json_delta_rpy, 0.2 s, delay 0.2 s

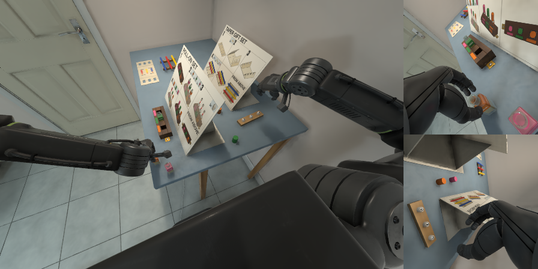R 422 -440 190, 18 -50 -84, 94 35 0, 36, tips 13 15 104, 20 64 105, 5 63 105, -9 34 55, -18 33 50. L 406 56 68, 0 0 -100, -100 1 0, 28, tips 13 -21 104, 20 -61 105, 5 -62 104, -9 -34 55, -18 -33 49. Base. Camera 120 -30 540, 53 -22 -82, -38 -92 0

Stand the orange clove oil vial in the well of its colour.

{"left": {"position": {"x": 0.1, "y": 0.0, "z": -0.5}, "grip": 0.45}}
